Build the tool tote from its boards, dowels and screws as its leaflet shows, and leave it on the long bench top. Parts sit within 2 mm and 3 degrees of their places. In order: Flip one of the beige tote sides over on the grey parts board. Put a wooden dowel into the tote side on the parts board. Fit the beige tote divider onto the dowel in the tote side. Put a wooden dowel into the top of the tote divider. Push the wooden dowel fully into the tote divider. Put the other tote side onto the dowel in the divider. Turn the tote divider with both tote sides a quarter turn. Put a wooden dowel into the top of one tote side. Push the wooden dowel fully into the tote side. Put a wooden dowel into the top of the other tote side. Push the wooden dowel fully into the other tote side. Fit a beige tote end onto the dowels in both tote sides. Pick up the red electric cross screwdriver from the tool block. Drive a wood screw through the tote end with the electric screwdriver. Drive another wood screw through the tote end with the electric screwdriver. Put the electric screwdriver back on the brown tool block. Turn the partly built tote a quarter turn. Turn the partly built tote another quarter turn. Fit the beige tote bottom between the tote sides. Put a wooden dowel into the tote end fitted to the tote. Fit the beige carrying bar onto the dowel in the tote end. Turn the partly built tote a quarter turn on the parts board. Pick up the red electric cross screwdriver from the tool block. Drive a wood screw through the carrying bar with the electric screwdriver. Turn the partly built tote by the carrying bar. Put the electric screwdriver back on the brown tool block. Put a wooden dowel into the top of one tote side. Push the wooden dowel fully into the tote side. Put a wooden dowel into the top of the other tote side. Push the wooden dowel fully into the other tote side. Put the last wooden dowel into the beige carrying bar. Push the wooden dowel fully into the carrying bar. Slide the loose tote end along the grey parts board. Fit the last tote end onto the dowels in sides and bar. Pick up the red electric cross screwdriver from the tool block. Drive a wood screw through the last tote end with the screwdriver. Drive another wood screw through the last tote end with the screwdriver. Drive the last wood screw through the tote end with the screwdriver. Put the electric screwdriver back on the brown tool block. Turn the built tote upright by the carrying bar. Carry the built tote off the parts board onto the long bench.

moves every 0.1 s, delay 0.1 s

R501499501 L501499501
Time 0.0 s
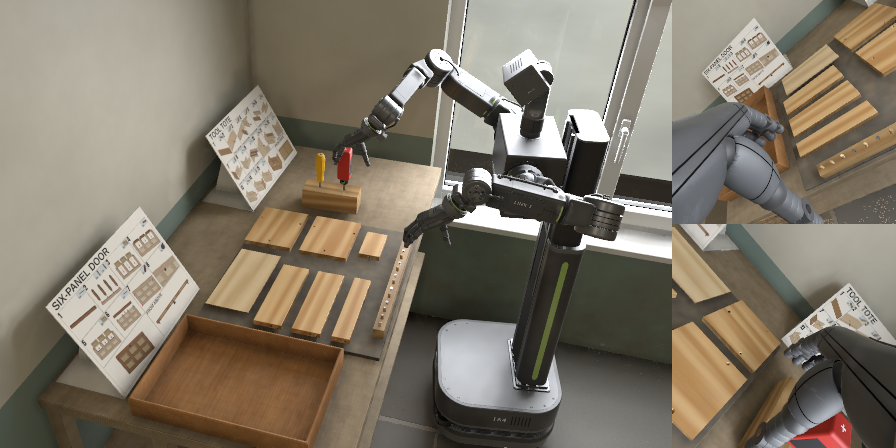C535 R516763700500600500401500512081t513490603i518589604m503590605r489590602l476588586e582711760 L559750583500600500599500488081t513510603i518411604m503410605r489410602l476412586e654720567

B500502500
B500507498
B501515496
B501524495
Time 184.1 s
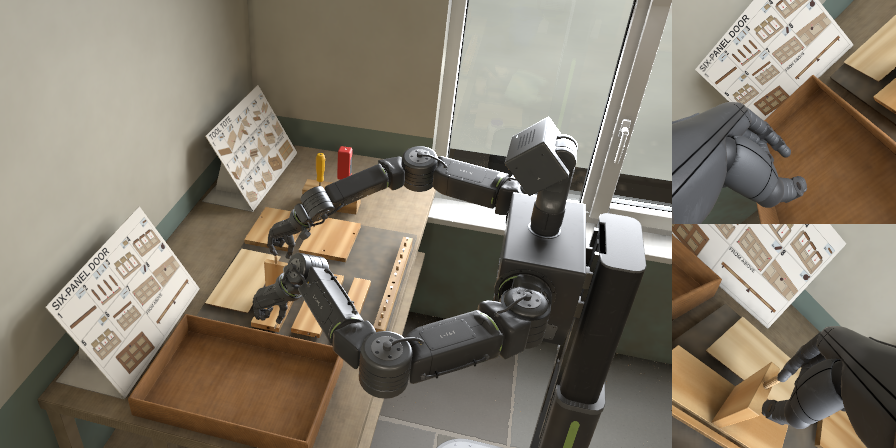C535 R466781609499600500404499529013t512521605i512557605m505537562r492534555l482533550e558728633 L465771536500600499596500471014t513479604i513442606m505464563r491466556l482467550e524730463

R501511500500500499500
R501512500i501501501
R502513500
R502514500
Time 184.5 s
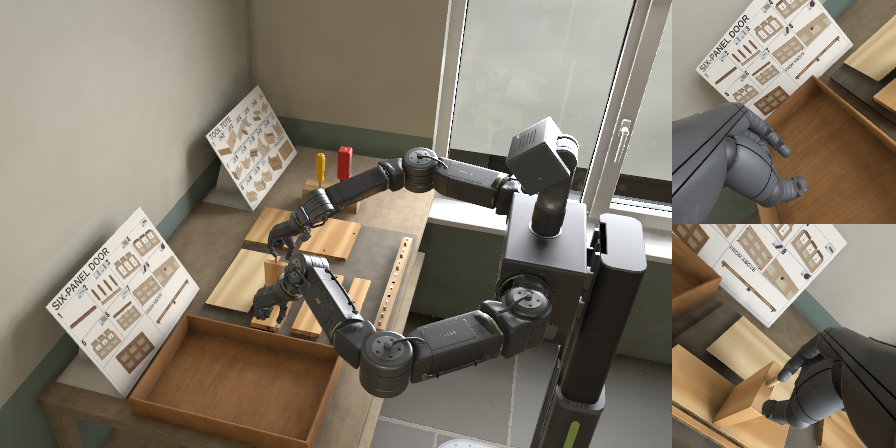C535 R466783609499600501404498529013t512521605i512557604m505537562r492534555l482533550e558729633 L465771536500600499596500471014t513479604i513442606m505464563r491466556l482467550e524730463

R502515500
R502516500
R502517500i500502502
R502518500
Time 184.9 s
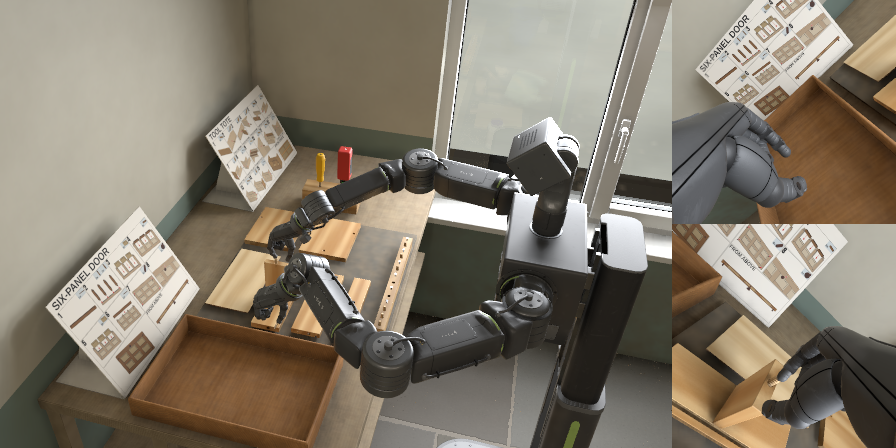C535 R466784609498600501404498529013t512521605i513557605m505537562r492534555l482533550e558730633 L465771536500600499596500471014t513479604i513442606m505464563r491466556l482467550e524730464

R502520500
R502521500
R502522500
R502522500i500504502
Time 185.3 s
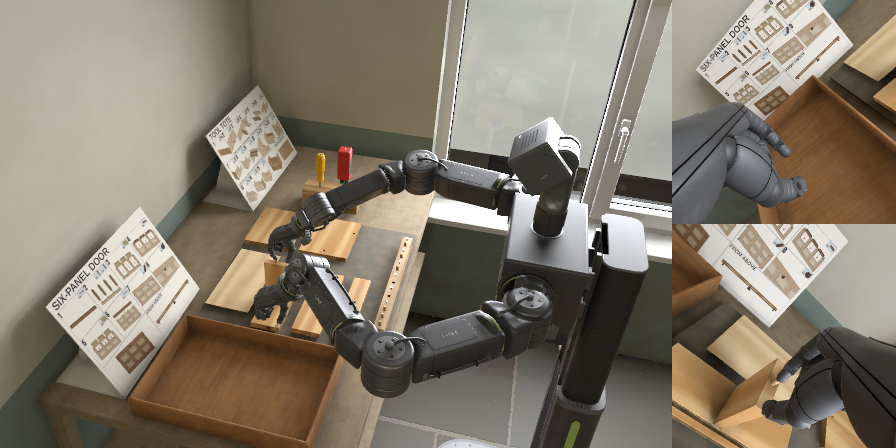C535 R466785609497600501404497529013t512521605i512556605m505537562r492534555l482533550e558731633 L465771536500600499596500471014t513479604i513442606m505464563r491466556l482467550e524730464

R499501501500500500500i501504502
Ri501505502
Ri501505501
hold
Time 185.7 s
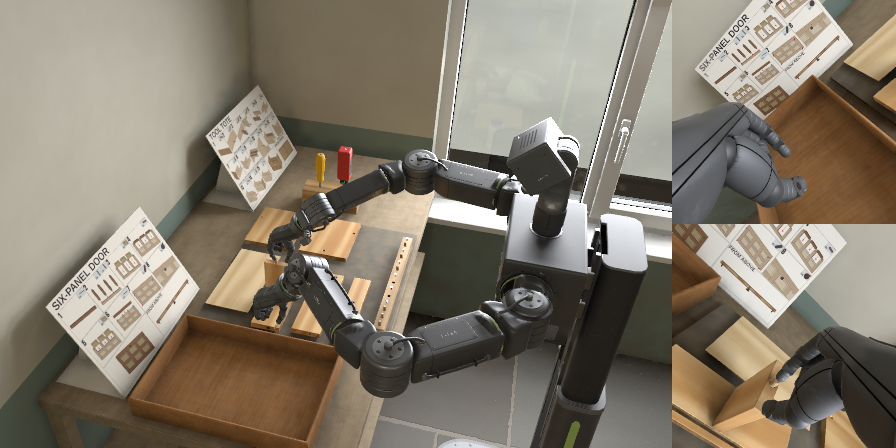C535 R466785609496600501404496529013t512521605i513557606m505537562r492534555l482533550e558731633 L465771536500600499596499471014t513479604i513442606m505464563r491466556l482467550e524730464

Ri499499499
Ri499497499
hold
hold
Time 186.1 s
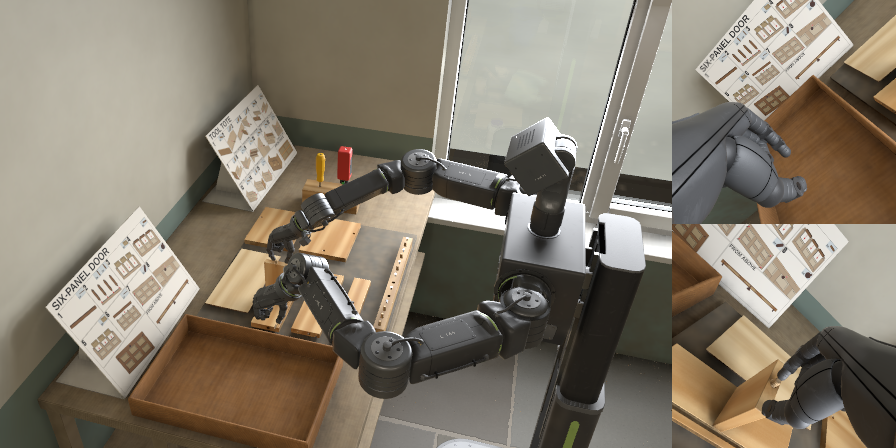C535 R466785609497600501404497529014t512521605i513559606m505537562r492534555l482533550e558731633 L465771536500600499596500471014t513479604i513442606m505464563r491466556l482467550e524730463

R500497501
R501491500i500499499
R502483500
R502478500
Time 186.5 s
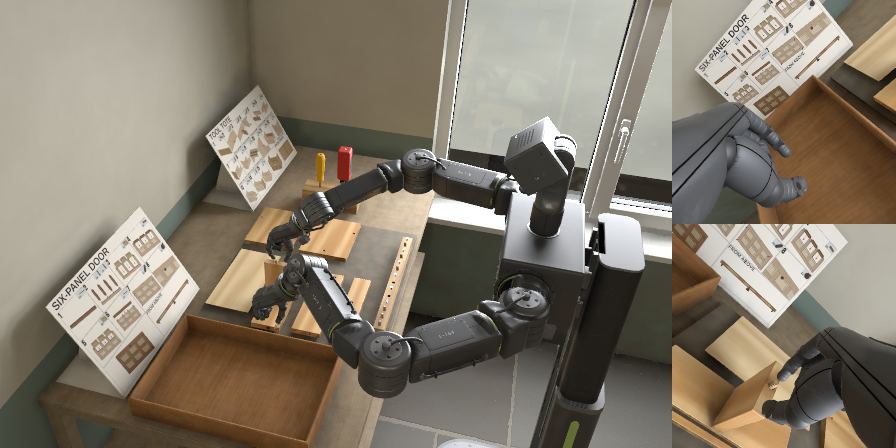C535 R465784609497600501404497529013t512521605i513557605m505537562r492534555l482533550e558730633 L464771536500600499596499471014t513479604i513442606m505464563r491466556l482467550e524730463

R502479500
R502484500
R501490500
hold
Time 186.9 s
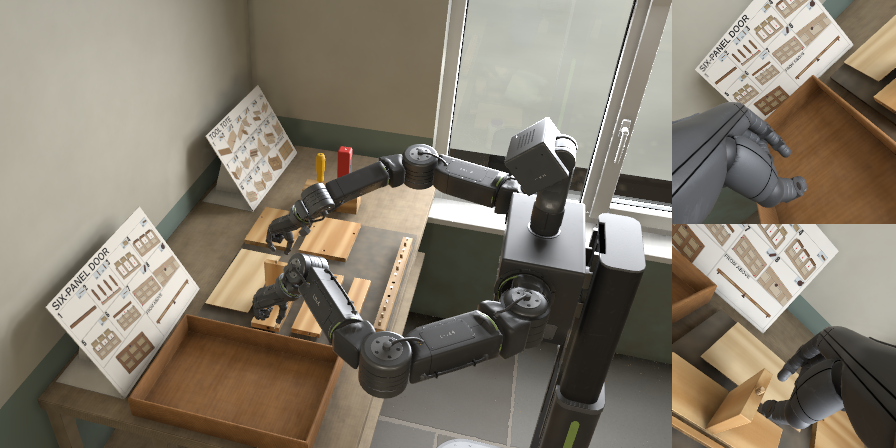C535 R465778609497600501404497529013t512521605i513557605m505537562r492534555l482533550e559727634 L464771536500600499596499471014t513479604i513442606m505464563r491466556l482467550e524730463

hold
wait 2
Rt500496501i500505502m500499504r500500501
Rt500487501i500515502m499503518r500498511l501498505
Rt500477500i503524501m498522536r498507532l501500522
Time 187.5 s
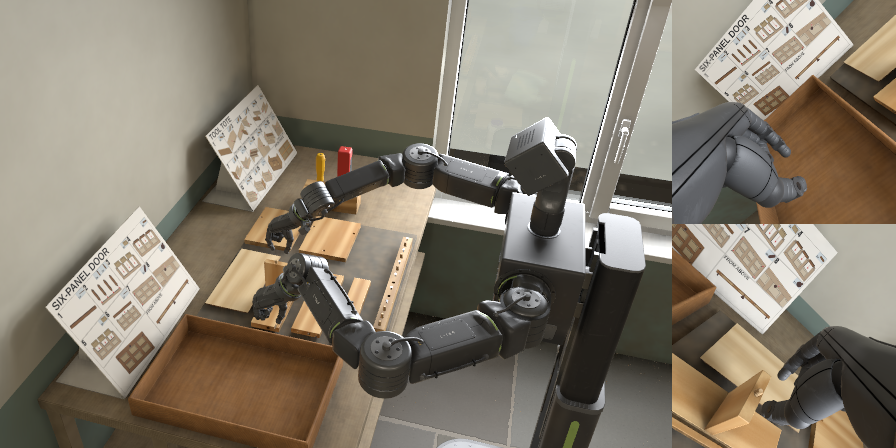C535 R465777609497600501404497529015t512520605i513559605m505537563r492534555l482533550e559726634 L464771536500600499596499471014t513479604i513442606m505464563r491466556l482467550e524730463

Rt500474498i503523498m499544537r497537545l498521539
Rt500480497i502516497m499544523r496551534l493551531
Ri503508498m500532506r499543513l494552512
Rm500516500r501524500l497531498
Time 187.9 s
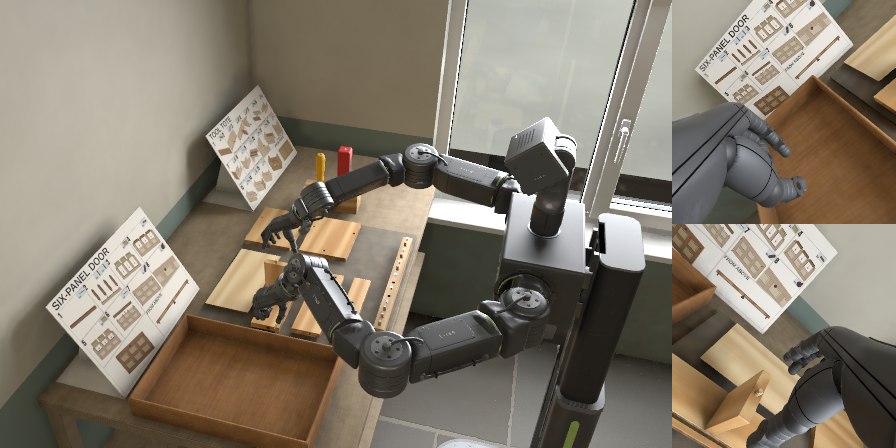C535 R465777609497600501404497529078t512492604i516586605m503579606r488573604l478566592e559726634 L464771536500600499596499471014t513479604i513442606m505464563r491466556l482467550e524730463

Rm500507499r501512498l500511496
Rl500504498
R503498500l500503498
R506494500
